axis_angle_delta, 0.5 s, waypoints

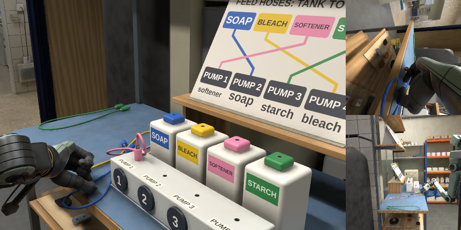R 472 214 7, 53 55 -64, -68 73 6, 5, tips 22 39 129, 24 74 130, 8 53 89, -14 49 79. Base. Camera 904 -453 443, -31 89 -32, 94 33 0

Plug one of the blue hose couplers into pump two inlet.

position: 0.0 0.1 3.6; rotation: -0.34 0.93 -0.14 0.2; gripper: 0.9; thumb: 0.0 -0.3 0.0; index: 0.0 0.3 0.0; middle: 0.0 0.0 0.0; ring: 0.0 0.0 0.0
base: 0.0 0.0 0.0
